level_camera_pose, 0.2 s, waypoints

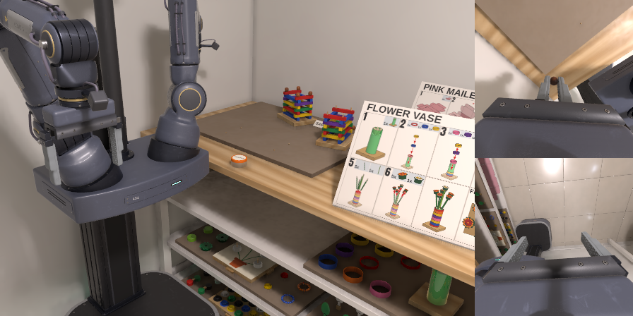R -269 337 745, 0 100 0, -71 0 -70, 110. L -166 419 1704, 0 100 0, -1 0 -100, 15. Base. Camera 1426, 0 39 92, 100 0 0
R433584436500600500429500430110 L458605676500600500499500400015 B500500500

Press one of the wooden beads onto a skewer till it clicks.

R432584437 L458605676500600501499501400000 B541500499
